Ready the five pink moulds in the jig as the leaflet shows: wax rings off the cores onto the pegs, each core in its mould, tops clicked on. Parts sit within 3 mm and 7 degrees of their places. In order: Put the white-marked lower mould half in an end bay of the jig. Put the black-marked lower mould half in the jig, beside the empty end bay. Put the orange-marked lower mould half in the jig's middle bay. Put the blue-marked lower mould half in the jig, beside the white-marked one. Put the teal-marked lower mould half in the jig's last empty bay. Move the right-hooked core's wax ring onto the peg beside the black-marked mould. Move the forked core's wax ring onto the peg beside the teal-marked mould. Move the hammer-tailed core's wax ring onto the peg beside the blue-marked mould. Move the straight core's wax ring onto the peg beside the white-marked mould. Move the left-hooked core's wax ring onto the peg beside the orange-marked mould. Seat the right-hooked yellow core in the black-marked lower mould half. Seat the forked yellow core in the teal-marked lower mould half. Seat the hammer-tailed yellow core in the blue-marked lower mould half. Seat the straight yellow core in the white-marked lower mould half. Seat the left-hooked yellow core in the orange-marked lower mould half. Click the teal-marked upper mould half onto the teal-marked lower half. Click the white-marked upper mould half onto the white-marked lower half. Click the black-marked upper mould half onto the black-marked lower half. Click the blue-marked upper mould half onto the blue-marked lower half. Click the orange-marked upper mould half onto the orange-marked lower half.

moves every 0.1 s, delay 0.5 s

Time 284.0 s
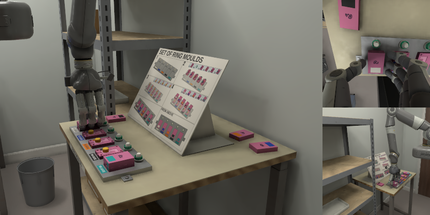C516 R435583493502600497546497411055t500459675i530539678m500538677r470539678e443415496

R508489509499468500500
R509494511499461500500
R510497512500458500500
R510499512500458500500
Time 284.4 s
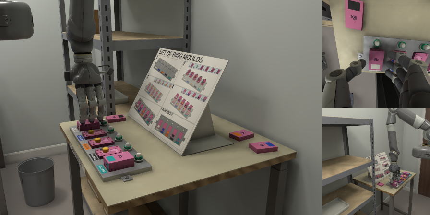C516 R436576494502600498554497416056t500459675i530539678m500539677r470539678e437408494

R511500512500458500500
R510500512500458500500
R510500512500458500500
R510500511500458500500
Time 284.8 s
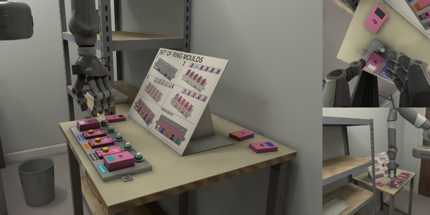C516 R440572499503600499591497459056t500459675i530539678m500539677r470539678e432405495

R510500512500458500500
R510500512500458500500
R510500513500458500500
R510501513500458500500
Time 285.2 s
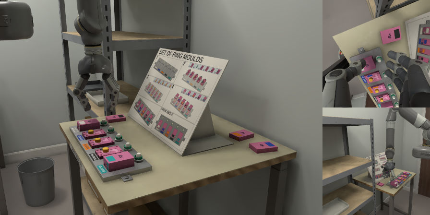C516 R444572504503600501597497524056t500459675i530539678m500539677r470539678e434405494

R510501513500458500500
R510502514501458500500
R508503516501458501500
R507506518500462500500
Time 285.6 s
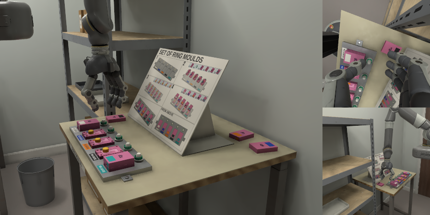C516 R449572510502600503561497579056t500459675i530539678m500539677r470539678e438406492

R506510519500468500500
R503514516500476500500e517519500
R501516509500487500500e509518505
R500515504500495500500e503514508
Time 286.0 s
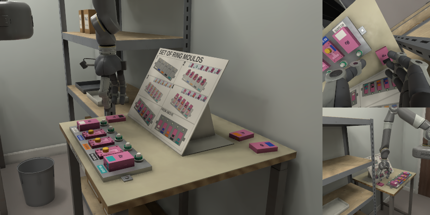C516 R453573516500600504499496600056t500459675i530539678m500539677r470539678e448409488

R500511502
R500506500
hold
hold
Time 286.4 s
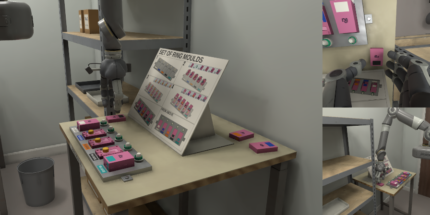C516 R455579523498600503463497593056t500459675i530539678m500539677r470539678e454417488

hold
hold
R500504499
R499509499
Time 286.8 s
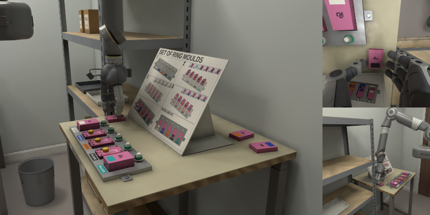C516 R455583523498600503462497592056t500459675i530539678m500539677r470539678e455420490

R499511500
R500511500
R500508500
R500505499
hold
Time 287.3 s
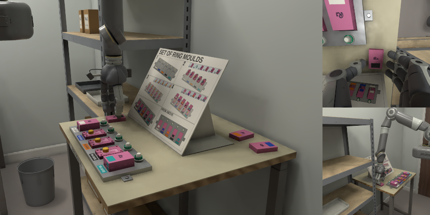C516 R454584523498600503462497592056t500459675i530539678m500539677r470539678e454421491

Rt500499501m500500501
hold
hold
Rt500504500i500495500m500495500r500495500
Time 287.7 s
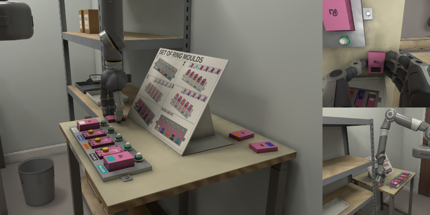C516 R454588523498600503462497592056t500459675i530539678m500539677r470539678e454424493

R500500500t500505500
Ri500495500m500494500r500495500
Rt500505500i500495500m500495500r500495500
Rt500505500i500495500m500495500r500495500
Rt500505500i500495500m500494500r500495500
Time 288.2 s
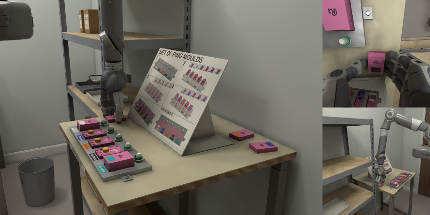C516 R454588523499600503462497592055t500460676i530538678m500538678r470538678e454424493

Rt500501500i500501500m500499500r500501500
Rt500510498i500496499m500495499r500496499
Rt500520494i500491498m500490497r500491498
Rt500528490i500486496m500486495r500486496
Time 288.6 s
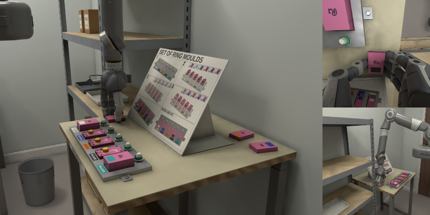C516 R454588523499600503462497592044t500464676i530532678m500532678r470532678e454424493

R500495500501501500500m500486495
R501487499500502500500t500526491i500485496m500484496r500485496
R501480493500507500500
R502477484500516500500
R504479475500526500500
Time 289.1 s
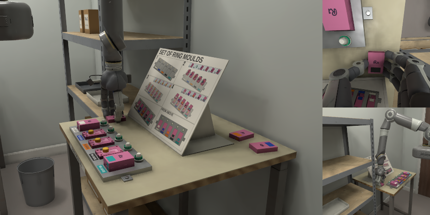C516 R454588523499600503462497592039t500468675i530530678m500530678r470530678e454424493

R505484468500534500500
R505489463500540500500
R505493461500542500500
R505495462500542501500
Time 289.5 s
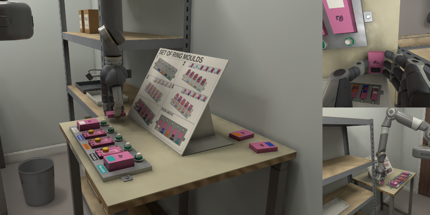C516 R455580519499600503474497597038t500468675i530530678m500530678r470530678e452416489

R506496462500542501500
R507497461499542500500
R505498461499542500500
R505498462499542500500
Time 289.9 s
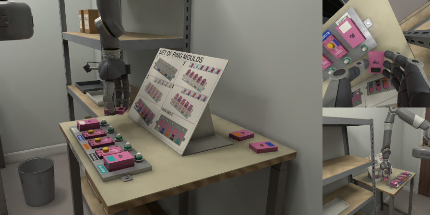C516 R457575504502600504532496595038t500468675i530530678m500530678r470530678e448408486

R506497462499542500500
R506497461500541500500
R505498461500541500500
R505498462499542500500
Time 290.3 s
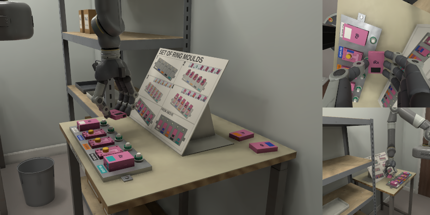C516 R460573487503600502584496554038t500468675i530530678m500530678r470530678e450406481

R505498462499542500500
R505499462499541500500
R505500461499541501500
R502502464499538501500
